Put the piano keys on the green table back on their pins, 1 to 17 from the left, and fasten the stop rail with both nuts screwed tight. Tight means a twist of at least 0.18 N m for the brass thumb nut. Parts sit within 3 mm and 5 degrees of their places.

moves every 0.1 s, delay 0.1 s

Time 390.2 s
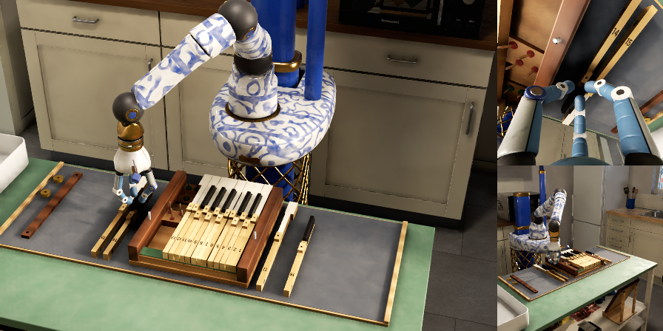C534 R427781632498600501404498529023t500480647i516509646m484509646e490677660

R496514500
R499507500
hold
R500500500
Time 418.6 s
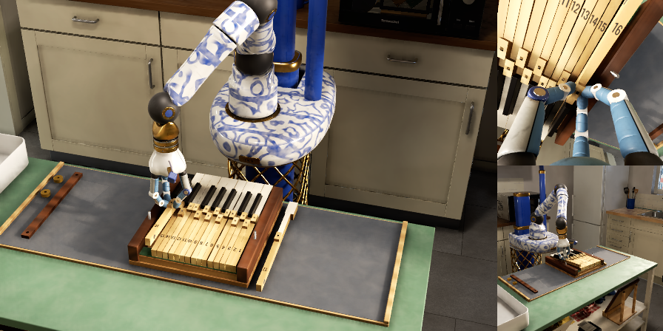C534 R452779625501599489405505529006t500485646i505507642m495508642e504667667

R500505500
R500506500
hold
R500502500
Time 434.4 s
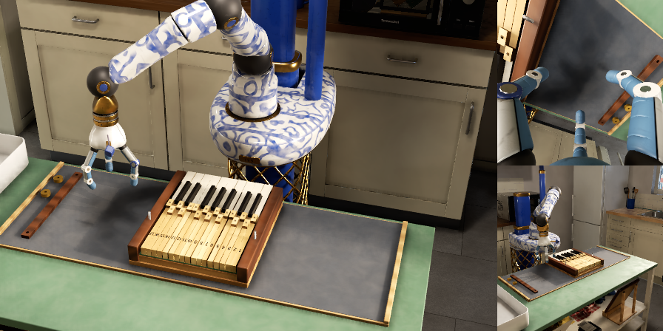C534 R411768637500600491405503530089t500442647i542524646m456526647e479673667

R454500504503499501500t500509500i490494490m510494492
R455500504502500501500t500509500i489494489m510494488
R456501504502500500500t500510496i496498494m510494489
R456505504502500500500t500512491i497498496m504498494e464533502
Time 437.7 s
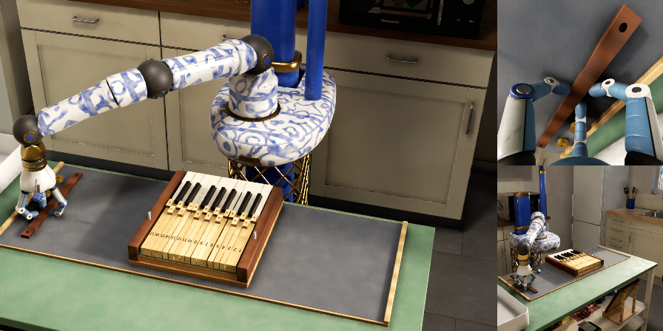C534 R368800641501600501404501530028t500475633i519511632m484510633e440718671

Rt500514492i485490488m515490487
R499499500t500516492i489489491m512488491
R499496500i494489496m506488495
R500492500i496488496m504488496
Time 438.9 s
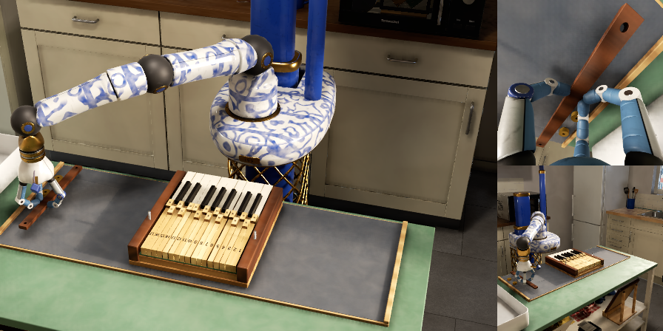C534 R368793641501600501404501529016t500477633i507510628m493510629e441714671

R501492500t500517488i500486495m501486494
R502483500
R508471498500496500500m500486495
R515463495500492500500e520471490
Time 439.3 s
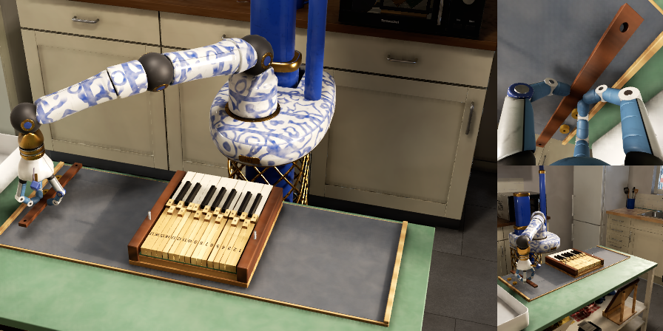C534 R368790641501600501404501529016t500476633i507510628m493509629e442712671

R529463490501488500500t500518488i501486496m499486496e531463485
R540469486501485500500e539460483
R547481483501482500500e542464484
R549490483501481500500t500518487i502486496m498485496
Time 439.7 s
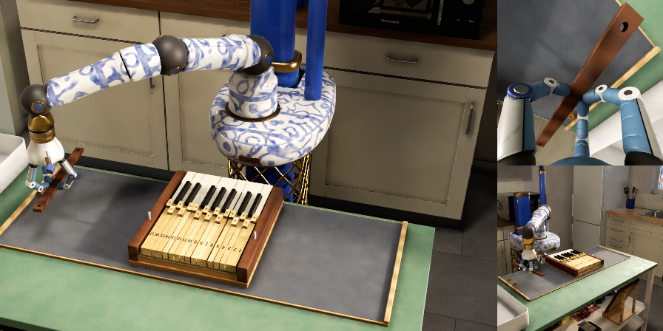C534 R381775636500600500401500511015t500476633i507509629m493509629e458693664

R548497483501481500500
R546499484500481499500i503485497
R544500484500480499500t500517491i492491491m508490490
R543500485501480500500
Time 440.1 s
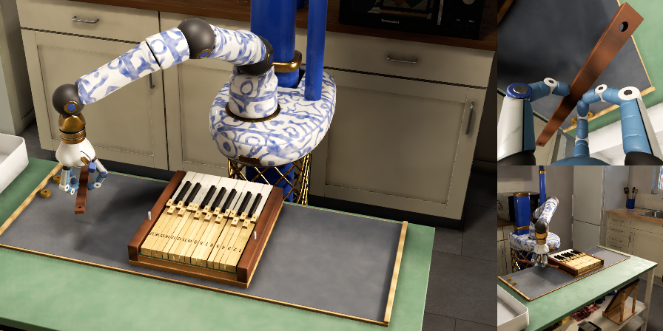C534 R401774630499600500401499483015t500476633i507509629m493509629e472683662

R542500485501481500500
R541500486501481500500e527488499
R541499485500481499500e526489499
R541499485500481500500e524489501
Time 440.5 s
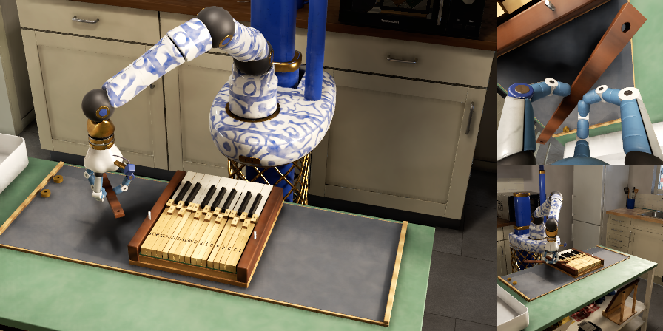C534 R418774623498600500410499456016t500477633i507510628m494510629e484677662

R541500486501481500500
R540500486501481500500
R541499485500481500500
R542500485500481500500
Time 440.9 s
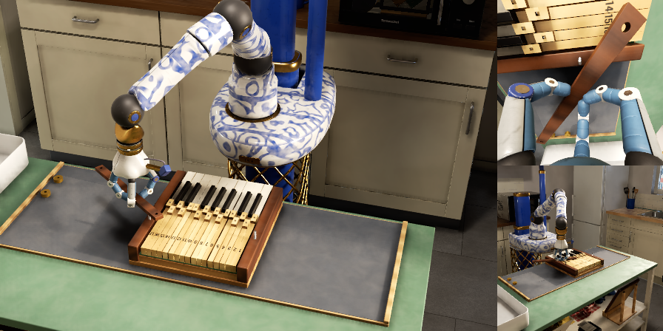C534 R433774618498600500423499436016t500477633i507510628m494510629e491673663

R544499485501481500500
R546500484501481500500
R548500483500481499500
R550500483500482499500e523497502
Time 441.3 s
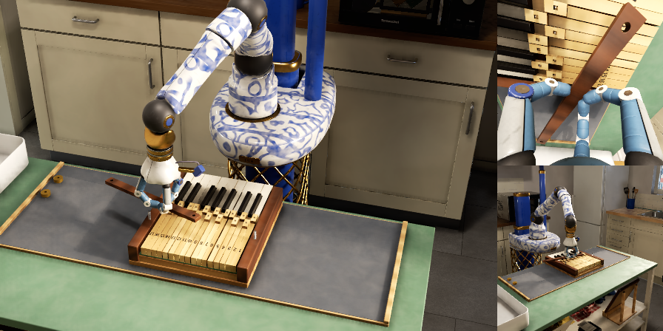C534 R451774612498600500444499417016t500477633i507510628m494510629e500670664

R548500483500484500500
R545501484500486500500
R538502486500489500500
R531503489500492500500
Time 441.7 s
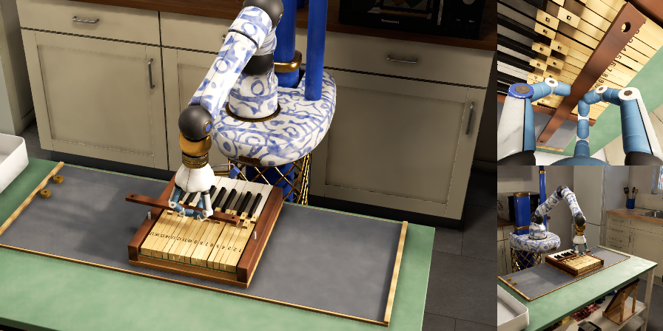C534 R471774605498600499465499406016t500477633i507510628m494510629e508669665

R521505493
R512505496
R506503498
hold
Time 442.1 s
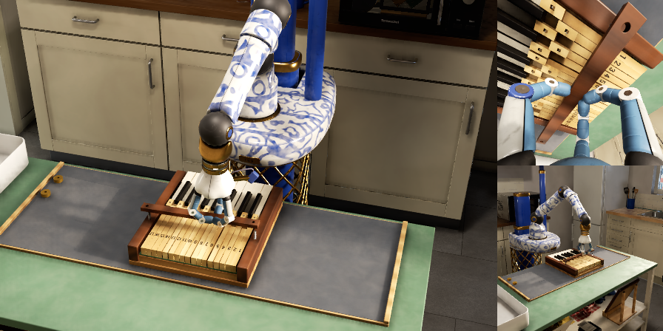C534 R481776601498600499472499404016t500477633i507510628m494510629e513670664

hold
hold
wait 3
R500501500
R500502500500500502500
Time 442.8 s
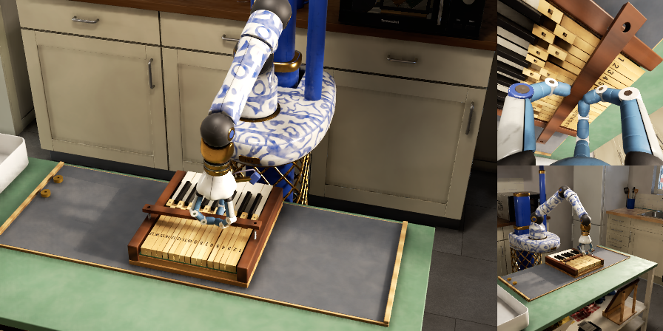C534 R481776601498600499472499404016t500477633i507510628m494510629e513670664

R500503500499500503500
R500503500499500503500
R499503500
R499505500500500501500
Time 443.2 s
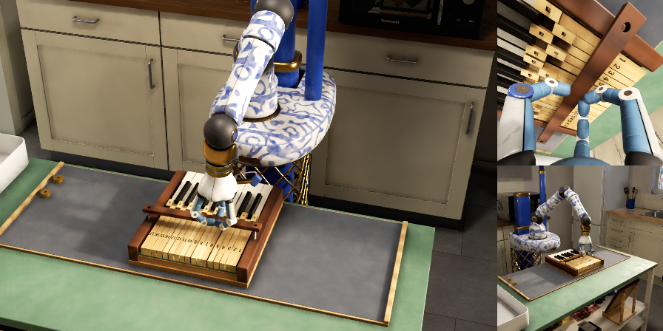C534 R481778601495600498472497404016t500477633i507510628m494510629e514671664

R500506500
R500506500
R500505500
R500505500
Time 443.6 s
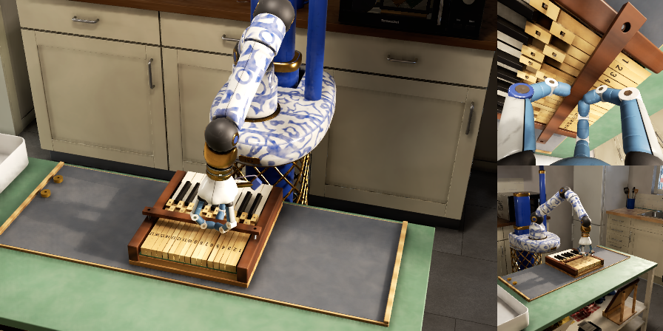C534 R481780601494600498472497404016t500477633i507510628m494510629e514672663

R500506500
R500506500
R500506500
R500505501
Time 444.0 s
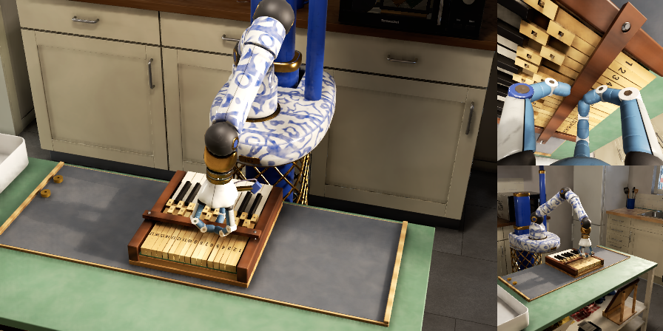C534 R481782601494600499472497404016t500477633i507510628m494510629e514673662

R500505501
R500504500
R500503500
R500502500
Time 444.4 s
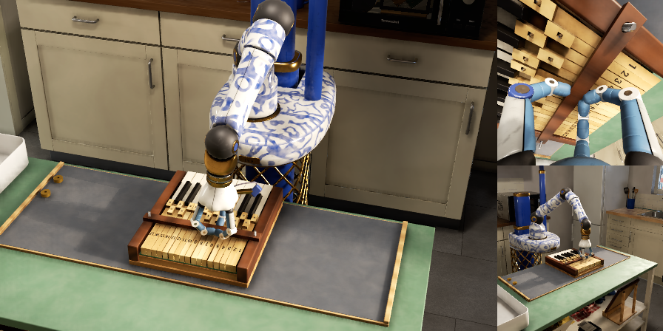C534 R481784601494600498472497404016t500477633i507510628m494510629e514674662

hold
hold
R500500500
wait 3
Rt500510495i495494495m505494495
Rt500502499i499499499m501499499
Rt500499500i501500500m499500500
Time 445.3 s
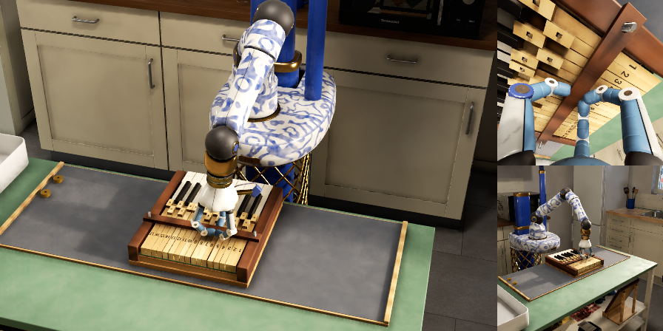C534 R481785601494600499472497404016t500477633i507510628m494510629e514674662

Rt500498500i501501500m499501500
Rt500498500i502501500m498501500
Rt500497500i503501500m497501500
Rt500494500i511504502m489504502
Rt500493501i514504503m486504503
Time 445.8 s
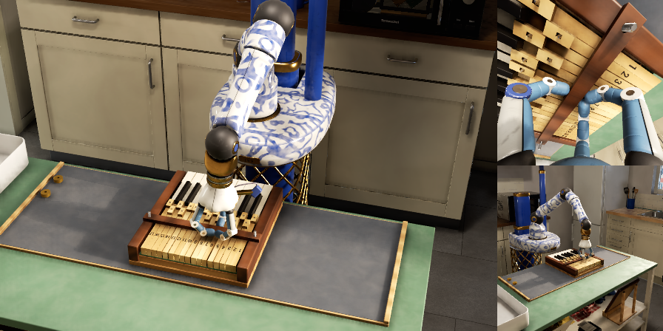C534 R481785601494600499472497404021t500474633i509512629m492512629e514674662

Rt500498500i513503503m487503502
Rt500501500i508501502
R499497500t500503499i504500501m496500501
R498491501m498500501
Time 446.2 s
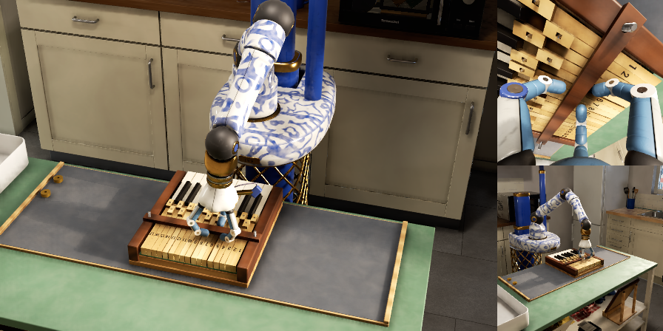C534 R481785601494600499472497404041t500469633i523515632m477515632e514674662

R493485505500499500500i499498501m501498501
R482479513500498500500t500503500
R470479521500497500500t500503500i498498499m502498499
R460486527501496499500t500501500i499499500m501499500
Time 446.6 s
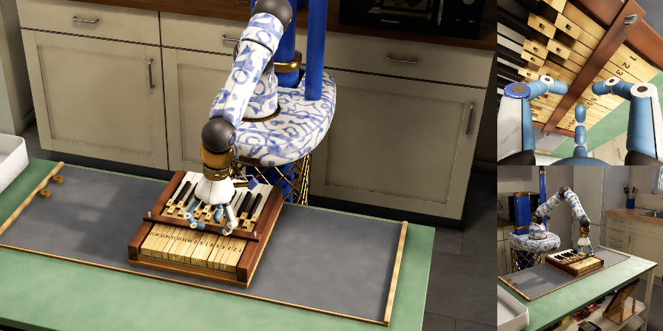C534 R476778605494600498474496404038t500473632i523513633m477513633e510668666

R455495531501495499500t500501500i497499499m502498499
R453499532501495500500i500500501m500500501
R453500533501495500500
R452500533501494499500m499501500
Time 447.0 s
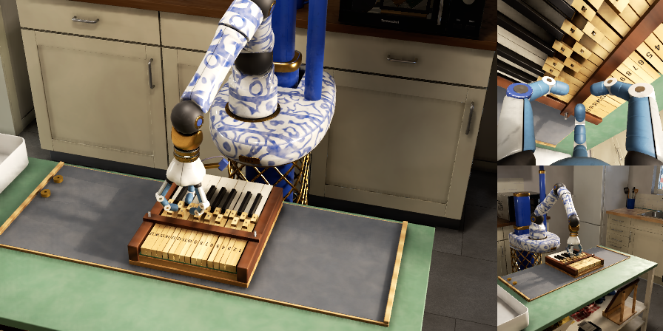C534 R458776617495600498481497402035t500474632i522513633m478512633e499664671

R452500532501494499500i501500500e474497507
R453499532501494500500e475499506
R453500532501493500500e473500507
R452500533501493499500e471501508
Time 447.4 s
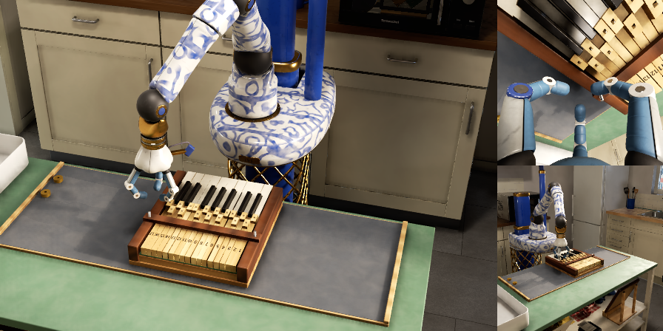C534 R438776631496600499490498401036t500474632i523513633m477513632e487663674

R453500533501494499500
R453500532501494500500
R453500532501493500500
R452500533501493500500
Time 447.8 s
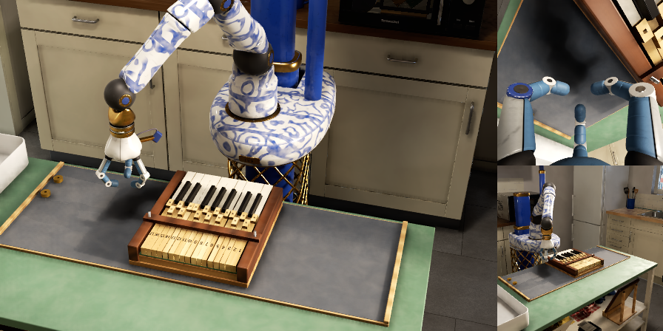C534 R421776642498600499498499400036t500474632i523513633m477513632e478664677

R453500533501493499500
R453499532500494500500
R453500532500494500500
R453500532501494500500
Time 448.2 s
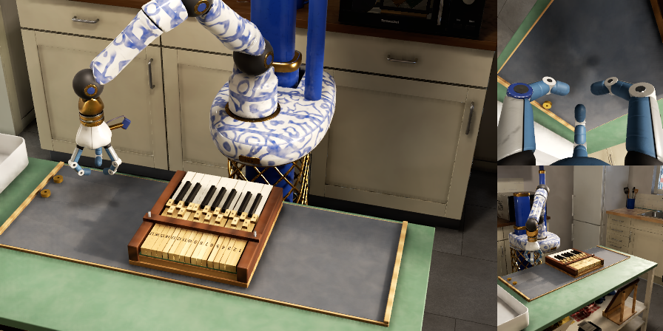C534 R399776657499600500509500400036t500474632i523513633m477513632e461669682

R453501533501494500500e469518509
R454503533501494500500
R458510530500495500500
R466522524500496500500
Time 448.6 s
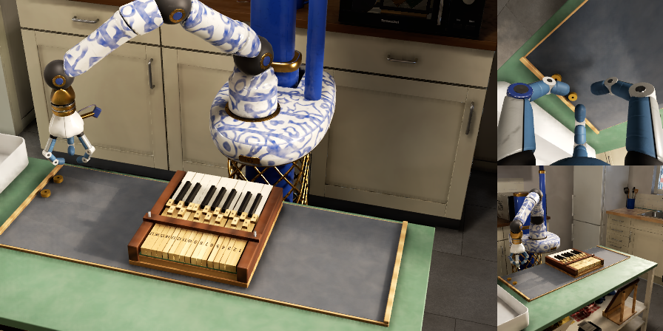C534 R379777671501600501518501402036t500474632i523513633m477513632e448677687

R476531516500497500500
R488533507500497500500
R496529502
R499521500500499501500
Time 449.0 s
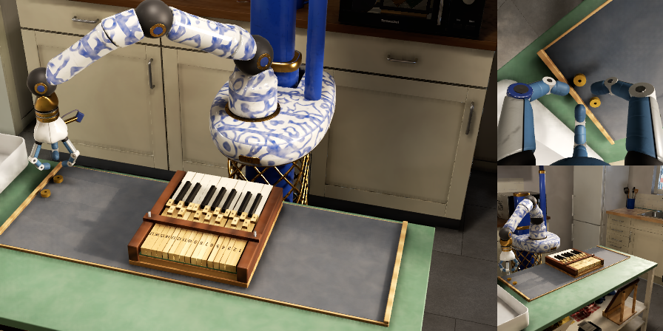C534 R371789677502600501523500403036t500474632i523513633m477513632e439687688

R500513500
hold
hold
hold
